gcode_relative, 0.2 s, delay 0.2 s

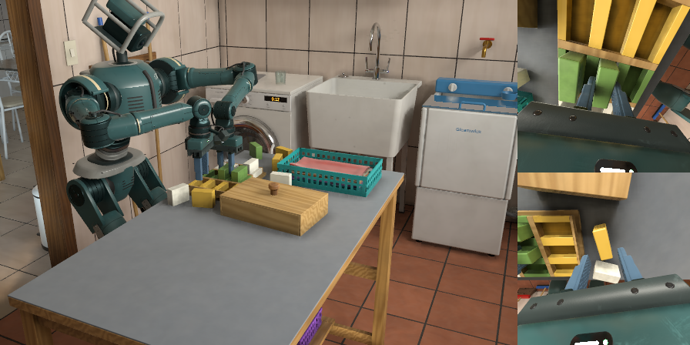R 463 -161 112, 0 0 -100, 27 -96 0, 47. L 429 29 57, 0 0 -100, -100 -6 0, 27. Base. Camera 1373 -1424 693, -46 82 -35, 87 48 -1

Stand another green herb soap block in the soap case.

T2 G91 G1 X-0.8 Y0.0 Z0.1 A0.0 B0.0 C0.0 S41.5
